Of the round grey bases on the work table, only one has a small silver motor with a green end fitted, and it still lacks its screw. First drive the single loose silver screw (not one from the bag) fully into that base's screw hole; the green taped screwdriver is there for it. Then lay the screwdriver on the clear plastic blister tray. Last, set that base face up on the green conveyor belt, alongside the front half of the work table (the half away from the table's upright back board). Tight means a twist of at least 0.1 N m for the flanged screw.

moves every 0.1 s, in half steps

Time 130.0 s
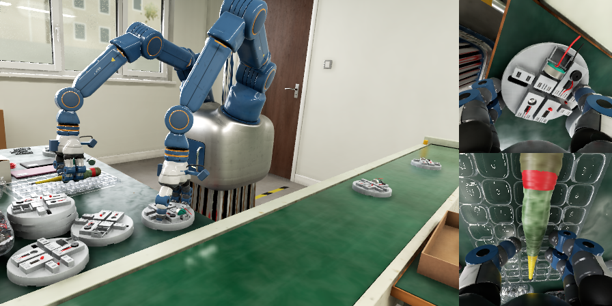C514 R386582473500599486579491439035t500469616i515527617m485526618e428480524 L470585437497599488477487403094t500561616i516446617m485445617e506465464

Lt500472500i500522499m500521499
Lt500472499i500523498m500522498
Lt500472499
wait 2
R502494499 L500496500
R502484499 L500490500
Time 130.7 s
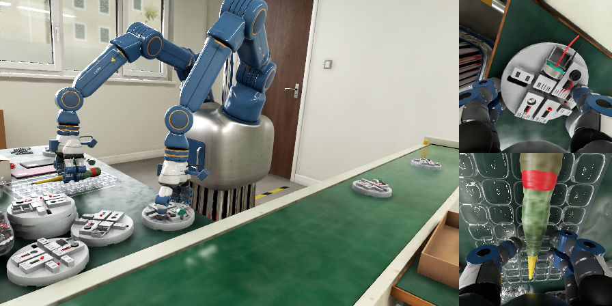C514 R386582473500599486579491439035t500470616i515528617m485528618e428480524 L470585437497599488477487403091t500560616i516446617m484446617e506465464

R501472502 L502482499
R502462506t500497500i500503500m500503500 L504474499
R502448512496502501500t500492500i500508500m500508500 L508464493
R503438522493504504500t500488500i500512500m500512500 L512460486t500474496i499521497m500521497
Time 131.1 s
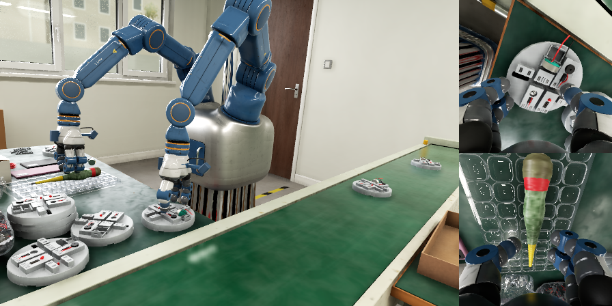C514 R386574474500599485578491439040t500468616i515530617m485530618e430473525 L471579436497599488477487403057t500540617i516461617m484460617e510461466

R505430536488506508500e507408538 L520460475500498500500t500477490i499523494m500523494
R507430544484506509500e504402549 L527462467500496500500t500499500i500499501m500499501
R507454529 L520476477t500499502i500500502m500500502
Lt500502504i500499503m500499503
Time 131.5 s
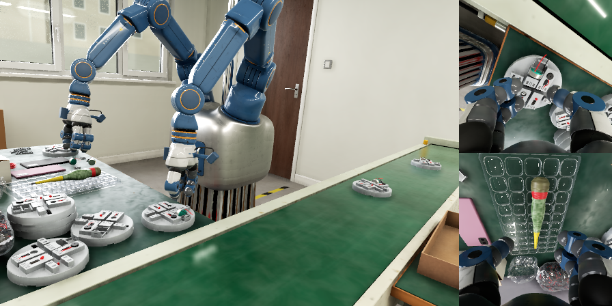C514 R387560482494597476577489437058t500459616i515540617m485540618e432455533 L476572431497599487479487403035t500528614i515471616m484470616e516458466

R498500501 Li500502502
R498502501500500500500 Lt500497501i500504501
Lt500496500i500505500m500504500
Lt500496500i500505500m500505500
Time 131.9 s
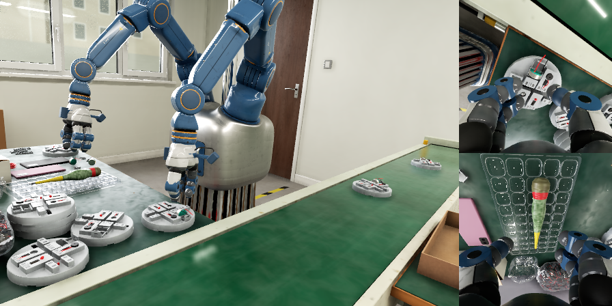C514 R387561482494597476577489437059t500458616i515540617m485540618e432455533 L476572431497599487479487403030t500526616i515474618m484473617e516458466

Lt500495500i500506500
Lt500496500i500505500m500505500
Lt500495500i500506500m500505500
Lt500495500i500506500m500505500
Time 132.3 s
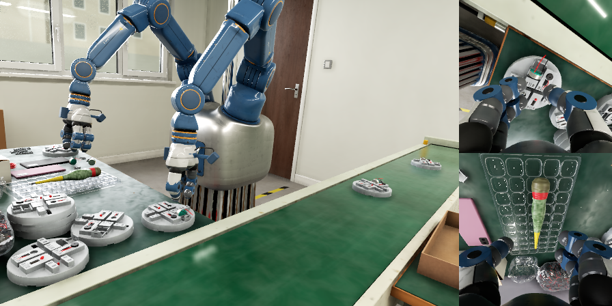C514 R387561482494597476577489437059t500458616i515540617m485540618e432455533 L476572431497599488479487403020t500521616i515479618m484478617e516458466

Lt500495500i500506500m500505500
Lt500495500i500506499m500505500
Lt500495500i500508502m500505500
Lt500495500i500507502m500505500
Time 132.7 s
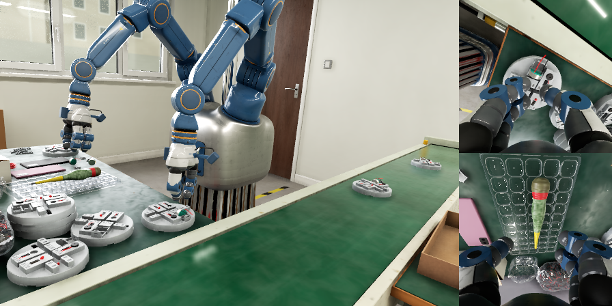C514 R387561482494597476577489437059t500458616i515540617m485540618e432455533 L476572431497599488479487403010t500516616i515485619m484482618e516458466

Lt500495500i500508501m500506502
Lt500498500m500506503
Lt500508500i500495497m500496499
Lt500513500i500486498m500490498
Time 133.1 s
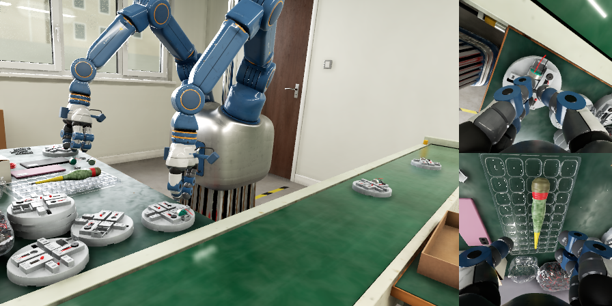C514 R387561482494597476577489437059t500458616i515540617m485540618e432455533 L476572431497599488479487403002t500514616i515491620m484486621e516458466

Lt500517500i500479497m500484497
Lt500519500i500474500m500481499
Lt500518500i500476500m500479500
Lt500519500i500477500m500480500
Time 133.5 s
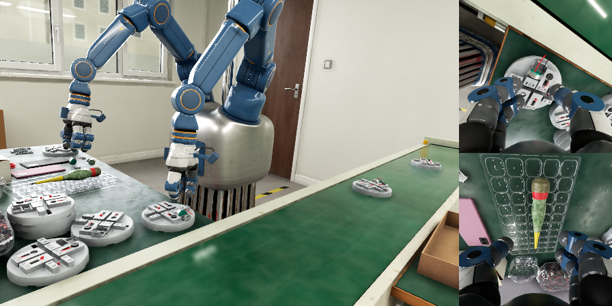C514 R387561482494597476577489437059t500458616i515540617m485540618e432455533 L476572431497599488479487403041t500533616i515469618m484470618e516458466

Lt500521500i500478499m500477499
Lt500521500i500481500m500480500
Lt500522499i500477499m500480499
Lt500521499i500478499m500477499
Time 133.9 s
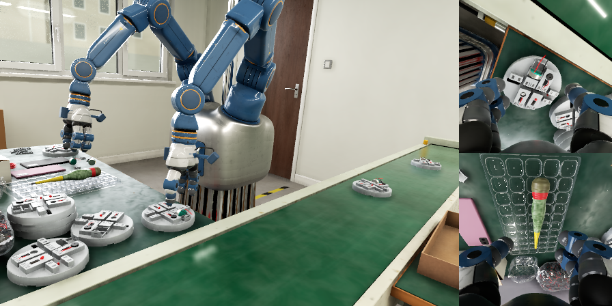C514 R387561482494597476577489437059t500458616i515540617m485540618e432455533 L476572431497599488479487403087t500556617i515446619m484447619e516458466

Lt500516499
L499500502t500504500i500498499m500496499
L495504506t500497499
L490512509500498500500
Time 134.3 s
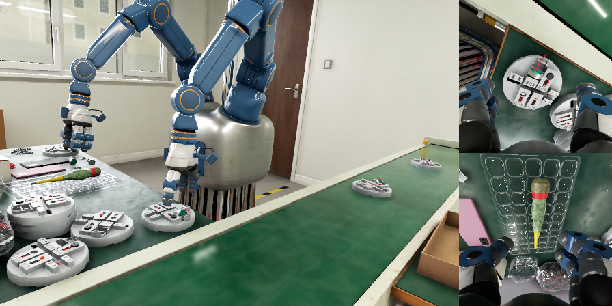C514 R387561482494597476577489437059t500458616i515540617m485540618e432455533 L475572431497599488479487403110t500568617i515435618m484435618e516458466

L484520515t500497499
L481524518500498500500
L482526516500498500500
L485526513
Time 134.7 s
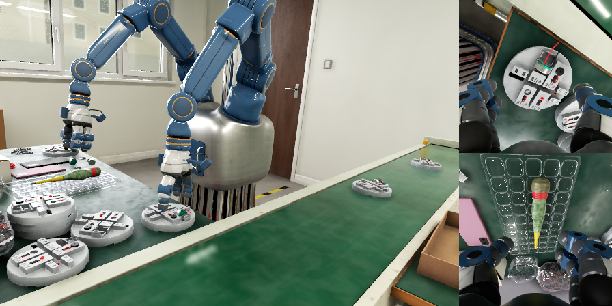C514 R387561482494597476577489437059t500458616i515540617m485540618e432455533 L471578435498599488481488403105t500565616i515437618m484437618e511461465

L492524507500498500500
L497524505
L501522502
L501520502
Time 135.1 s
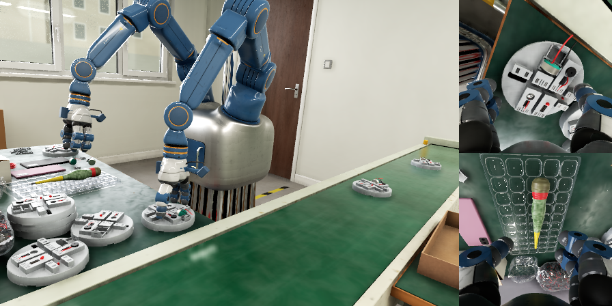C514 R387561482494597476577489437059t500458616i515540617m485540618e432455533 L470583436498599488481488403105t500564616i515437618m484437618e507464464

L500512500
L500506500
hold
Lt500497500i500502500m500502500
Lt500495500i500504500m500505500
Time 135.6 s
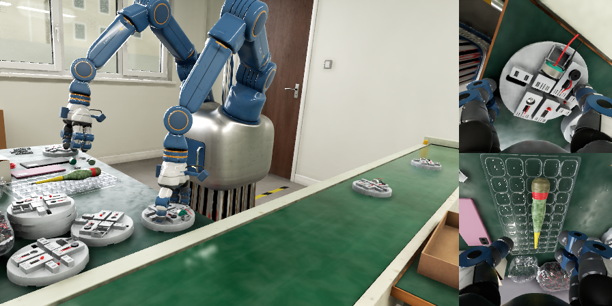C514 R387561482494597476577489437059t500458616i515540617m485540618e432455533 L470585436498599488481488403104t500564616i515437618m484437618e507466464

Lt500495500i500505500
Lt500500501i500505500m500505500
Lt500501500i500505500m500505500
Lt500502500i500505500m500505500
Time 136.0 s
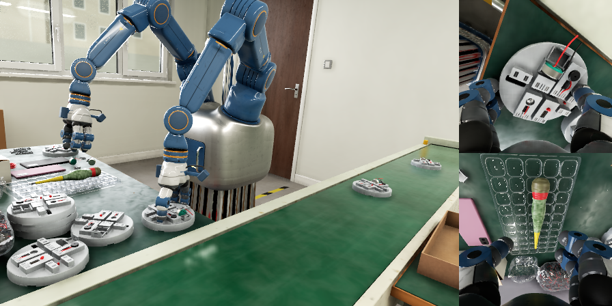C514 R387561482494597476577489437059t500458616i515540617m485540618e432455533 L470585436498599488481488403098t500562616i515442617m484442617e507466464

Li500505500m500505500
Li500505500m501500500
Lt500499500i500501500m500501500
Lt500493502i500504501m500505501
Lt500487502i500508501m500510501
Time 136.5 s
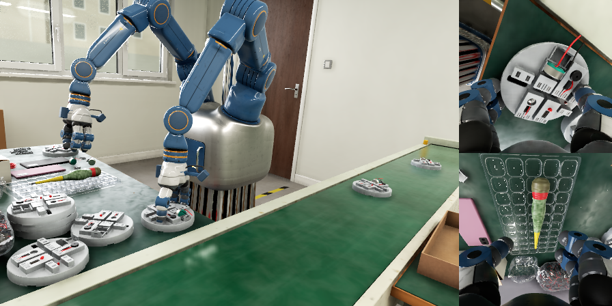C514 R387561482494597476577489437059t500458616i515540617m485540618e432455533 L470585436498599488481488403095t500562616i515444617m485444617e507466464

Lt500482502i500513501m500514501
hold
Lt500484501i500513500m500514500
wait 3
L500498500
L500494500
L500490500
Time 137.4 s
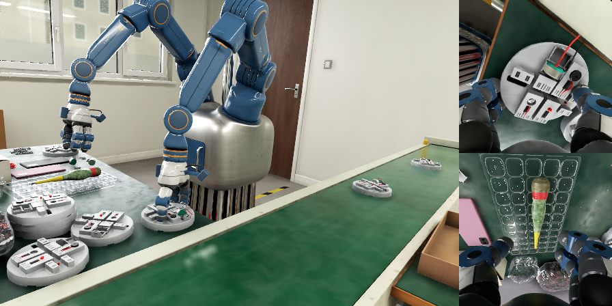C514 R387561482494597476577489437059t500458616i515540617m485540618e432455533 L470584435498599488481488403092t500560616i515445617m484445617e507465464

L500488500
L501488502
L500490500
L500494500
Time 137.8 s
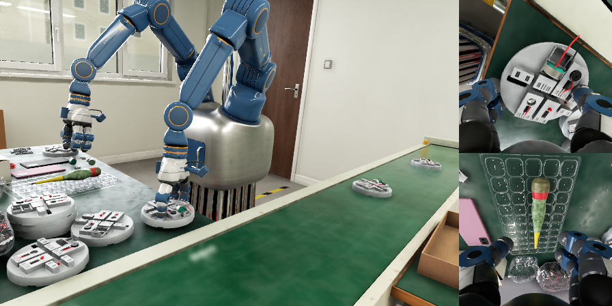C514 R387561482494597476577489437059t500458616i515540617m485540618e432455533 L470582435498599488481488403092t500560616i515445617m484445617e508464464

hold
hold
hold
R501494504498500501500 L502494499
R500490508 L503490497
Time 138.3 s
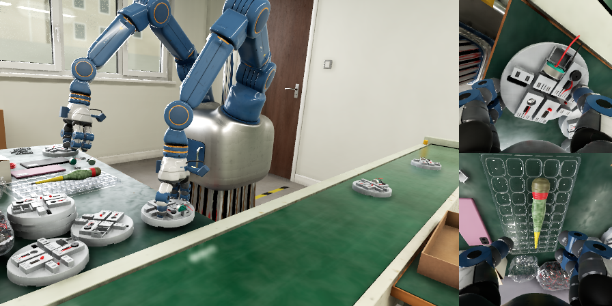C514 R387560482494597476577489437059t500458616i515540617m485540618e431454534 L470582435498599488481488403092t500560616i515445617m484445617e508463465

R502482514497502503500 L507484496
R504476520493504504500 L510480491
R506468525491504505500 L516478483
R505464530491504505500 L523476474
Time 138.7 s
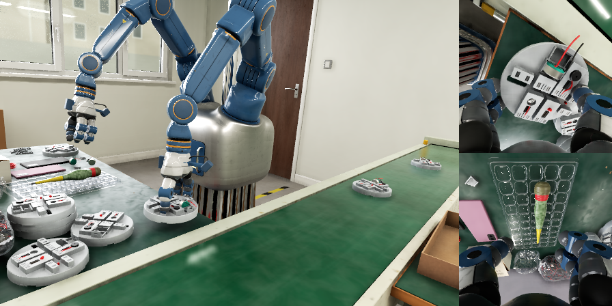C514 R388554487490595471575488435060t500458616i515540617m485540618e432448539 L473577432498599488481488403092t500560616i515445617m484445617e511462465

R505462530489504505500 L531480465500496500500
R505464530490504507500 L537484455500494500500
R502468527492504507500 L543490447500490500500
R504474522495502504500 L548494444501484502500
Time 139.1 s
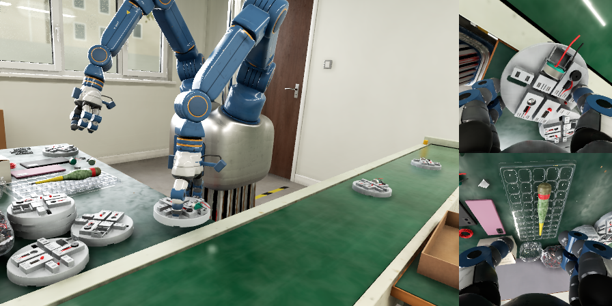C514 R389547493485592464574487434060t500458616i515540617m485540618e431438548 L481575422499599488488488402092t500560616i515445617m484445617e519462464

R503482516496502501500 L551496441500480500500
R501488510496502501500 L552498438500478500500
R499492504 L552498438498478501500
L552500438498478501500
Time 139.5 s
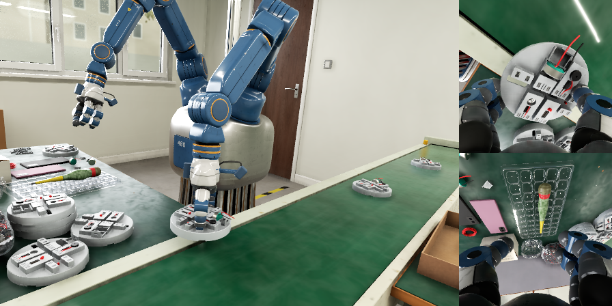C514 R389545495484591463574486434060t500458616i515540617m485540618e430435552 L493574408500599488504488401092t500560616i515445617m484445617e526467461

L552500438500480500500
L551502441500480500500
L548504444498482501500
L543508449498486499500
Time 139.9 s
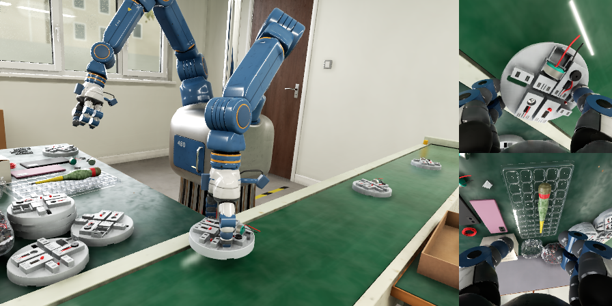C514 R389545495484591463574486434060t500458616i515540617m485540618e430435552 L504575395502599488518488402092t500560616i515445617m484445617e530475459

L539514455499492498500
L532520461500496500500
L528522468
L522522477
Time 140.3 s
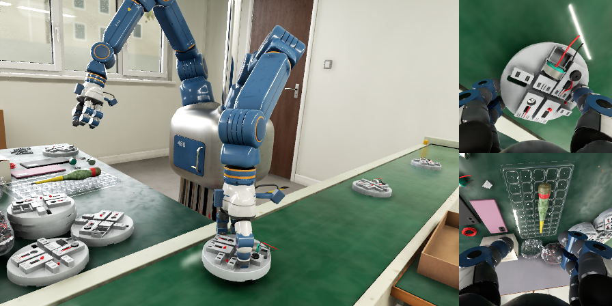C514 R389545495484591463574486434060t500458616i515540617m485540618e430435552 L511580387502599488521488403092t500560616i515445617m484445617e531485457

L516520483
L509518489
L505516494
L501512498
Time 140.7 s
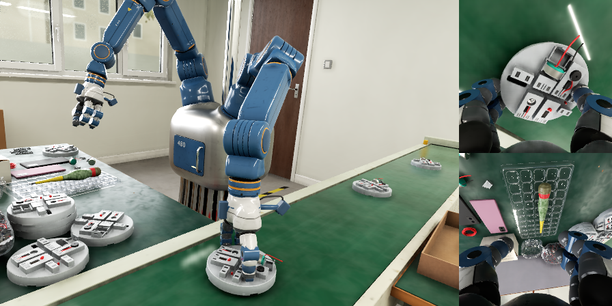C514 R389545495484591463574486434060t500458616i515540617m485540618e430435552 L512584385502599488521488403092t500560616i515445617m484445617e530492456

L498506501
L498502501
L501502502
hold
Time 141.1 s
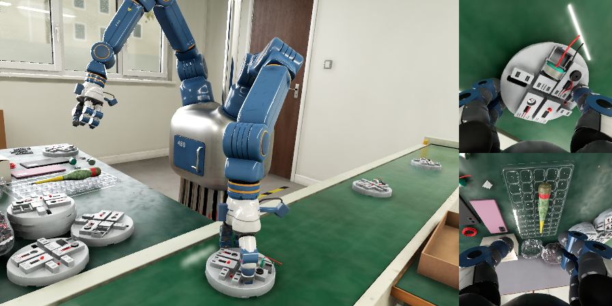C514 R389545495484591463574486434060t500458616i515540617m485540618e430435552 L512585385502599488521488403092t500560616i515445617m484445617e530493456

hold
Lt500488501i500510500m501510500
L500498500t500496501i500503501m500503501
Lt500501500i500499500m500499500
Lt500501500i500499500m500499500
Lt500502500i500498500m500498500
Lt500502500i500498500m500498500
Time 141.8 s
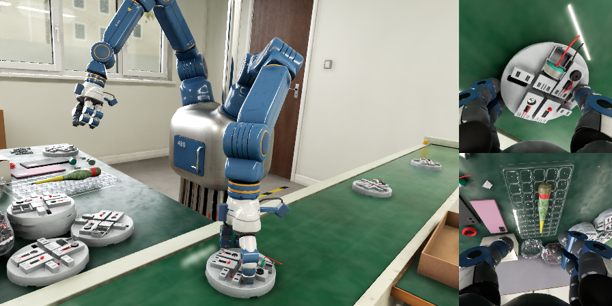C514 R389545495484591463574486434060t500458616i515540617m485540618e430435552 L512585385502599488521488403096t500562616i515444617m484443617e530493456

Lt500505500i500493500m500494500
Lt500505500m500494500
Lt500502500
Lt500499500
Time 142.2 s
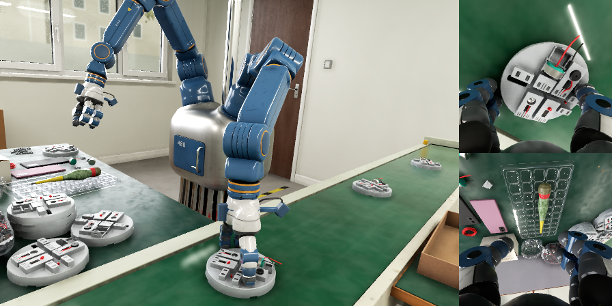C514 R389545495484591463574486434060t500458616i515540617m485540618e430435552 L512585385502599488521488403107t500566616i515437618m484437618e530492456

hold
L500494500
L500486500
L501474502
L501464504
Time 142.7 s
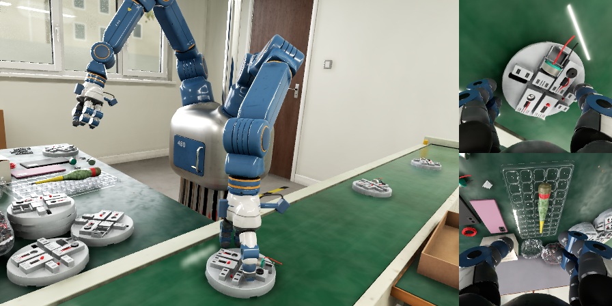C514 R389545495484591463574486434060t500458616i515540617m485540618e430435552 L512582385502599488521488403105t500565616i515437618m484437618e531490456

L503450510496500501500
L507440517492500502500
L513432528489500503500
L515428537482498503500
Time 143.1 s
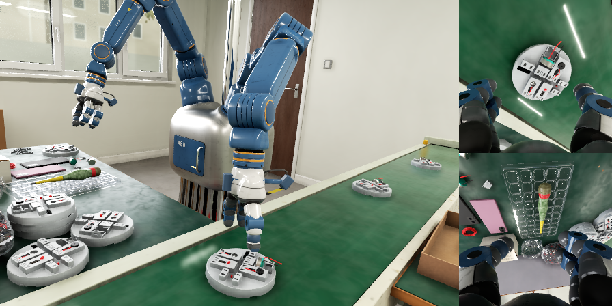C514 R389545495484591463574486434060t500458616i515540617m485540618e431435552 L513569389501598482521483404105t500565616i515437618m484437618e536475460

L518424547478500504500
L518424553479500506500e518390559
L517432549481500506500
L512446538485500505500
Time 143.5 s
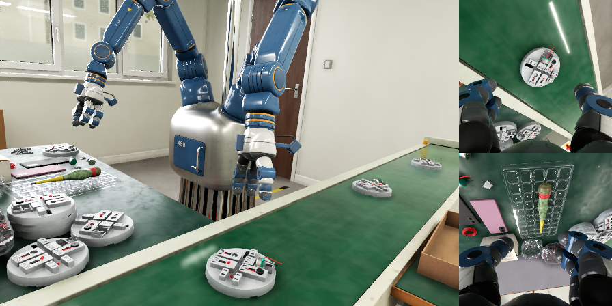C514 R389545495484591463574486434060t500458616i515540617m485540618e431435552 L517553399497594466523467408105t500565616i515437618m484437618e540451472

L508464527489500503500
L505476517492500502500
L505488509
L501496504
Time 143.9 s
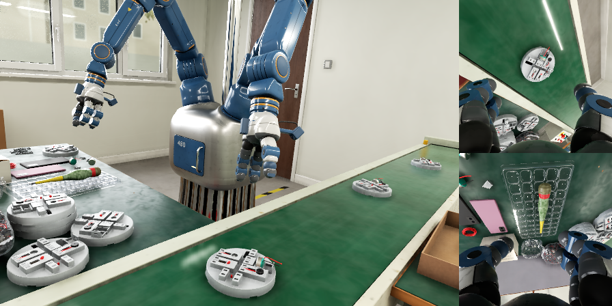C514 R389545495484591463574486434060t500458616i515540617m485540618e431435552 L519547403496592460523462410105t500565616i515437618m484437618e540444478

hold
L500500500
hold
hold
